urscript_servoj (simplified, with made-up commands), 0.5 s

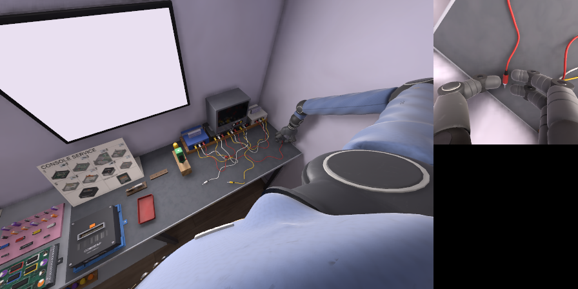R joints 57 82 -96 81 -46 -3 43, 514 -863 26, 7 -7 -100, 69 72 0, 17, tips 0 -20 158, 15 19 160, -15 19 160. Torso joints 938. Base. Head -29 52. Camera 120 -48 927, 54 -29 -79, -48 -88 0
servoj([0.9875, 1.4397, -1.6801, 1.4146, -0.8071, -0.0502, 0.7497])
rq_move(227)
set_thumb([0.000, -0.020, 0.158])
set_index([0.015, 0.019, 0.160])
set_middle([-0.015, 0.019, 0.160])
set_torso([0.938])
set_base([0.000, 0.000, 0.0000])
set_head([-0.4991, 0.9014])

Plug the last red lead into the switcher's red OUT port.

servoj([0.9680, 1.4193, -1.6821, 1.3900, -0.7887, -0.0449, 0.7727])
set_thumb([0.000, -0.021, 0.159])
set_base([0.000, 0.000, -0.0004])
set_head([-0.5015, 0.8999])
